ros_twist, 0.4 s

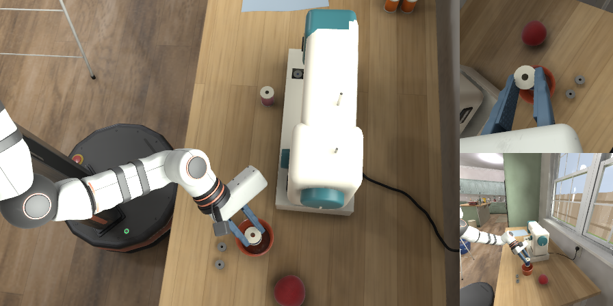R 238 -573 113, 2 -71 -71, -100 -3 0, 28. Camera 220 -708 1000, 11 32 -94, 78 -61 -12

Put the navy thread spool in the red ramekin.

twist: {linear: {x: 0.003, y: 0.005, z: -0.082}, angular: {x: 0.00, y: 0.00, z: 0.00}}
gripper: {position: 0.000}
